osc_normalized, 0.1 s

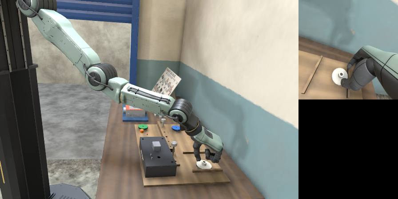R 842 -30 860, 1 18 -98, 100 9 3, 24, tips 20 26 149, 20 86 150, 8 53 89, -13 49 80. Base. Camera 748 -782 1343, -20 92 -32, 97 23 7

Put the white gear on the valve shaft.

[0.001, -0.003, -0.002, 0.000, 0.000, 0.000, 0.59, 0.000, 0.000, 0.000, 0.000, 0.000, 0.000, 0.000, 0.000, 0.000, 0.000, 0.000, 0.000, 0.000, 0.000, 0.000]
